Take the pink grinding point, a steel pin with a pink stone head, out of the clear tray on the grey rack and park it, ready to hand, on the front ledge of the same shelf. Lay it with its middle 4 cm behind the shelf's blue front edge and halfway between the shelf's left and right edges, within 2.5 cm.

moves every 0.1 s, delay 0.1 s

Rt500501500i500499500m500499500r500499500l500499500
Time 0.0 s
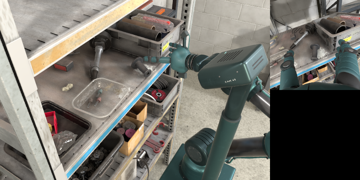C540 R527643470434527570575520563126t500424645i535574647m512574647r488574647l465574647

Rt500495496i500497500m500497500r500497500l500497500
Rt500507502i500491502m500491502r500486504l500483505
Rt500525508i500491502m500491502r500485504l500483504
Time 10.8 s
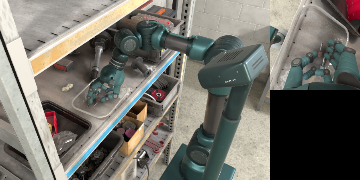C540 R470669434461589475408462508022t500499639i535543647m512543647r488536647l465478597

hold
hold
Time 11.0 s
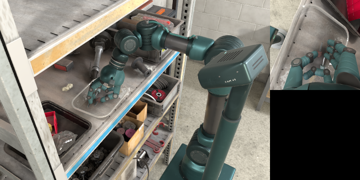C540 R470669434461589475408462508021t500499639i535543647m512543647r488536647l465478597

hold
hold
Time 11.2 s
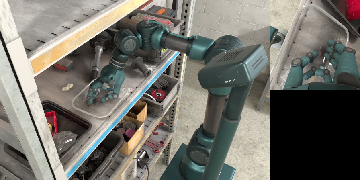C540 R470669434461589475408462508021t500500639i535543647m512543647r488536647l465478597

hold
Rt500488506
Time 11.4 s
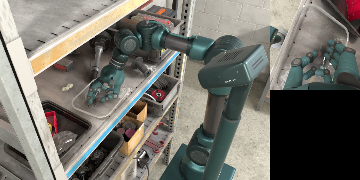C540 R470669434461589475408462508021t500500639i535543647m512543647r488536647l465478597

hold
hold
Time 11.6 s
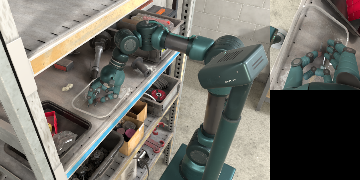C540 R470669434461589475408462508021t500500639i535543647m512543647r488536647l465478597

hold
hold
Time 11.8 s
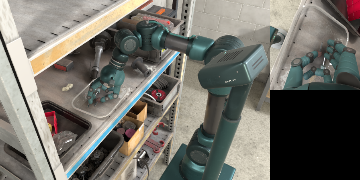C540 R470669434461589475408462508021t500500639i535543647m512543647r488536647l465478597

Rt500487506
hold
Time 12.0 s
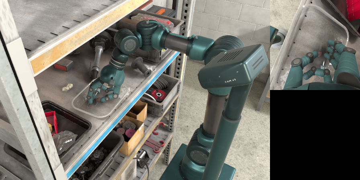C540 R470669434461589475408462508021t500499639i535543647m512543647r488536647l465478597

hold
hold
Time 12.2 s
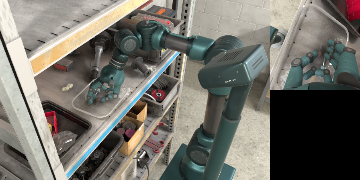C540 R470669434461589475408462508022t500499639i535543647m512543647r488536647l465478597

hold
hold
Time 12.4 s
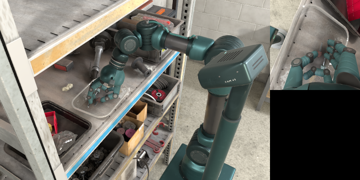C540 R470669434461589475408462508022t500499639i535543647m512543647r488536647l465478597

hold
hold
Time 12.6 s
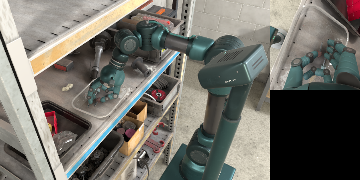C540 R470669434461589475408462508022t500499639i535543647m512543647r488536647l465478597

Rt500486505
hold
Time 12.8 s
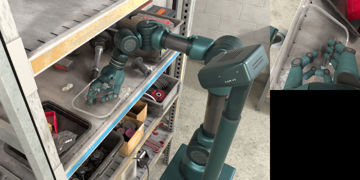C540 R470669434461589475408462508022t500499639i535543647m512543647r488536647l465478597

hold
Rt500487506
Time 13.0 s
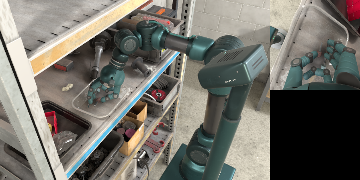C540 R470669434461589475408462508023t500498639i535543647m512543647r488536647l465478597

Rt500490506
Rt500492505
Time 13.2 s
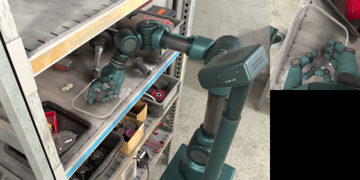C540 R470669434461589475408462508023t500498639i535543647m512543647r488536647l465478597

Rt500494505
Rt500496504
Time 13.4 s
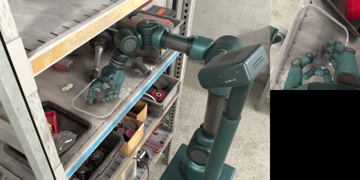C540 R470669434462589475408462508022t500499639i535543647m512543647r488536647l465478597

Rt500496504
hold
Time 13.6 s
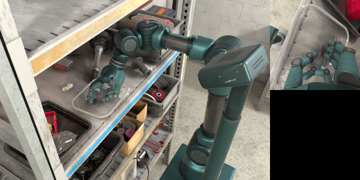C540 R470669434462589475408463508021t500500639i535543647m512543647r488536647l465478597

Rt500494505
Rt500493505
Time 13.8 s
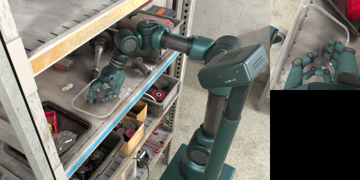C540 R470669434462589475408463508020t500501639i535543647m512543647r488536647l465478597

Rt500491505
Rt500488505
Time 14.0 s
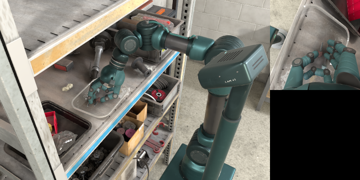C540 R470669434462589475408463508020t500501640i535543647m512543647r488536647l465478597

Rt500486505
Rt500485505
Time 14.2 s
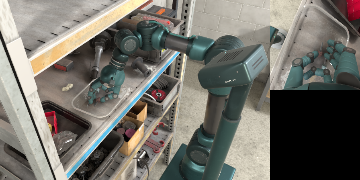C540 R470669434462589475408462509021t500500640i535543647m512543647r488536647l465478597

Rt500484504
hold
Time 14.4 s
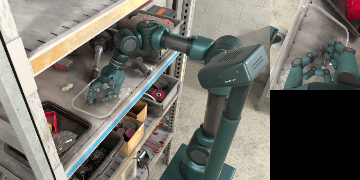C540 R470669434461589475408462508022t500499639i535543647m512543647r488536647l465478597

Rt500485505
Rt500487506
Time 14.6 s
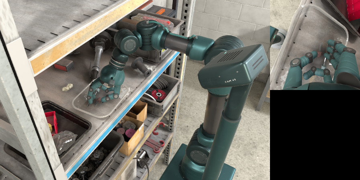C540 R470669434461589475408462508024t500497638i535543647m512543647r488536647l465478597

Rt500493505
Rt500498504
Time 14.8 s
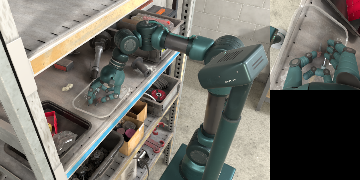C540 R470669434461589475408462508024t500497638i535543647m512543647r488536647l465478597

Rt500503502
Rt500499504r500492500
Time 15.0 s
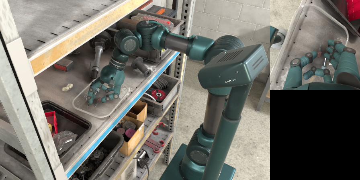C540 R470669434462589475408463508022t500499639i535543647m512543647r488536647l465478597

Rt500496504r500494502
Rt500505496r500491501
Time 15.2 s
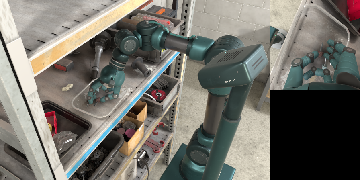C540 R470670434462589475408463508017t500502639i535543647m512543647r488532647l465478597

Rt500506495r500490500
Rt500506494r500489499
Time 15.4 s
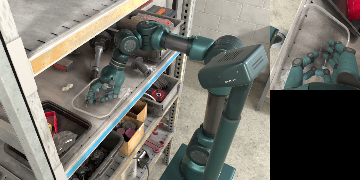C540 R470670434462589475408463509014t500503637i535543647m512543647r488529648l465478597

Rt500505495r500488499
hold
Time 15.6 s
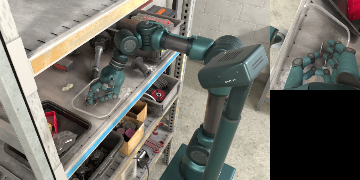C540 R470670434462589475408463509012t500505635i535543647m512543647r488528648l465478597

Rt500501499
Rt500498503
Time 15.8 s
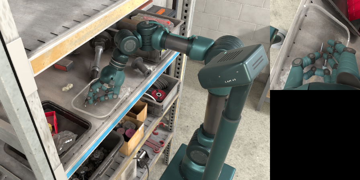C540 R470670434461589475408462509011t500506634i535543647m512543647r488528649l465478597

Rt500496505
Rt500496505
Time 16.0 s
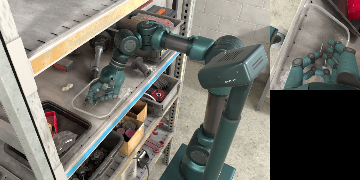C540 R470670434461589475408462509013t500504636i535543647m512543647r488528649l465478597

Rt500496505
Rt500496504
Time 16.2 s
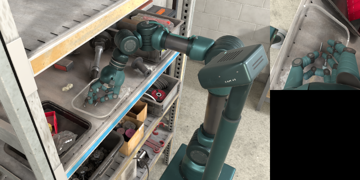C540 R470670434461589475408462508014t500502639i535543647m512543647r488527649l465478597

Rt500497503
Rt500498501
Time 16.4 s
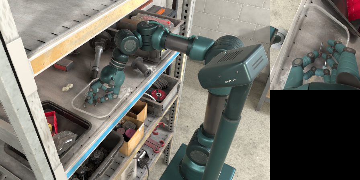C540 R470669434461589475408462508014t500502639i535543647m512543647r488526649l465478597

R500501500r500490498
R500498500
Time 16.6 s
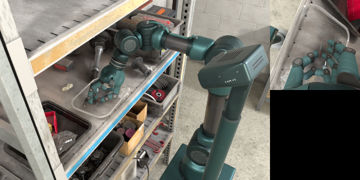C540 R470669434462589475408462508014t500502639i535543647m512543647r488526649l465478597

R500493500r500490498
R501488500
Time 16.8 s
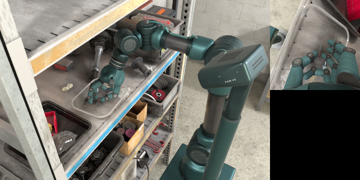C540 R470668434462589475408463509016t500499640i535543647m512543647r488524649l465478597

R503485501500501500500t500502499r500492499
R504484503t500502499r500492499
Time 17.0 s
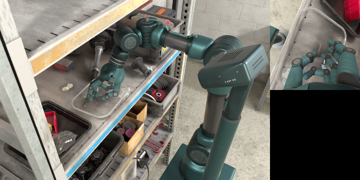C540 R470666434462589475408463509016t500499641i535543647m512543647r488523649l465478597

R506485504501500501500
R507487505r500491498
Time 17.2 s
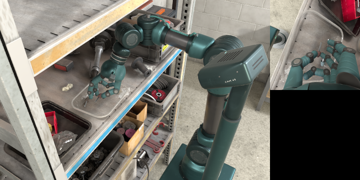C540 R471662435461589476408462509016t500499641i535543647m512543647r488523649l465478597

R507491503
R503496502
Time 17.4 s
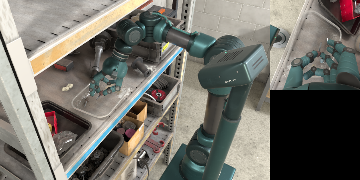C540 R472660435461589476408462509016t500498641i535543647m512543647r488522649l465478597

hold
hold
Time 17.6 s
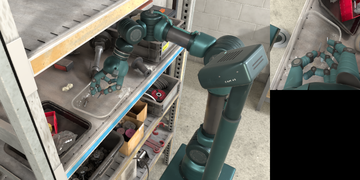C540 R473660436461589476408462509016t500498641i535543647m512543647r488522649l465478597

hold
R503498502500503500500
R508496505501507501500
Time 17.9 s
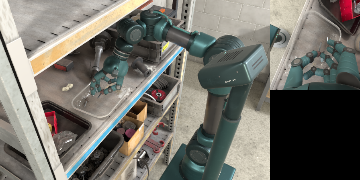C540 R473660436461589476408462509016t500498641i535543647m512543647r488522649l465478597

R513494507501511501500
R516494509501513500500
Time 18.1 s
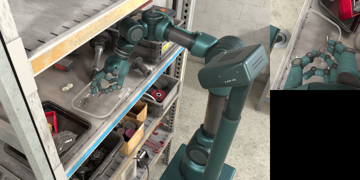C540 R474659436460589478409461512016t500498641i535543647m512543647r488522649l465478597

R519494511501515500500
R521494513501517501500
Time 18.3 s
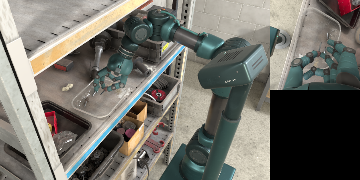C540 R478658439457589484411461523016t500498641i535543647m512543647r488522649l465478597

R522494513500518501500
R522496513500518500500
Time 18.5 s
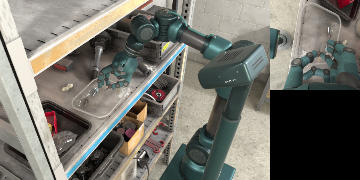C540 R482656442455588489414460533016t500498641i535543647m512543647r488522649l465478597

R522497513500518500500
R522499512501518500500
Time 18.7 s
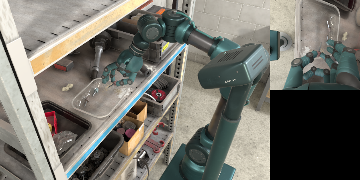C540 R487656444454588495419460544016t500498641i535543647m512543647r488522649l465478597

R522500513500518500500
R522502513500517500500
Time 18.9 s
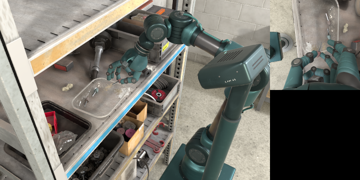C540 R491656447453588501426460554016t500498641i535543647m512543647r488522649l465478597

R521505513500517500500
R521507512500516499500
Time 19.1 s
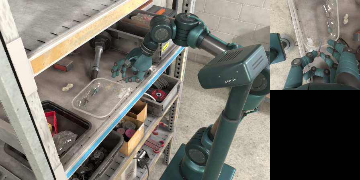C540 R496656450453588506433460562016t500498641i535543647m512543647r488522649l465478597

R519509511499515499500
R517511511499513499500
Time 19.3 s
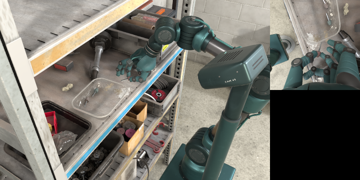C540 R499657452454588509438461568016t500498641i535543647m512543647r488522649l465478597

R514515509499511500500
R512518507499509500500
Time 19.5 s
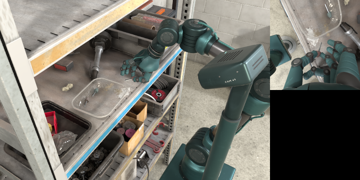C540 R503660454456589513446462575016t500498641i535543647m512543647r488522649l465478597

R509518505499507500500
R505517503
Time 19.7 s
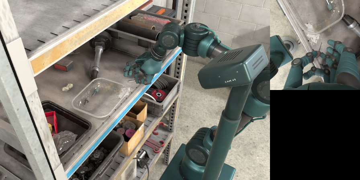C540 R505664456457589515451463579016t500498641i535543647m512543647r488522649l465478597

R502514502500502499500
R501509501
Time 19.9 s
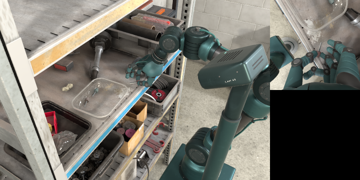C540 R506668456457589516453463580016t500498641i535543647m512543647r488522649l465478597

R501505500
hold
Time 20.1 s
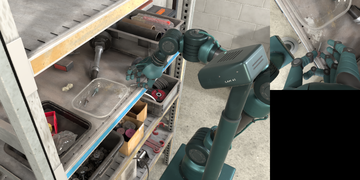C540 R506669456458589516453463580016t500498641i535543647m512543647r488522649l465478597

R500500500t500502499r500491498
Rt500501500r500490498
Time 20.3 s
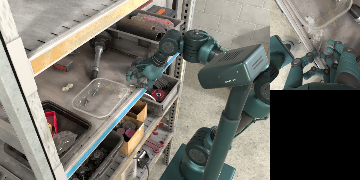C540 R506669456458589516453463580016t500498641i535543647m512543647r488522649l465478597

hold
Rt500501500r500511500
Rr500509500
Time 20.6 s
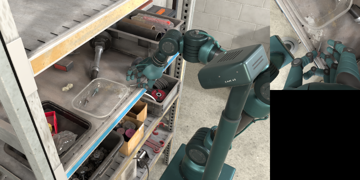C540 R506669456458589516453463580016t500498641i535543647m512543647r488522650l465478597

Rr500509499
Rt500500499r500507499
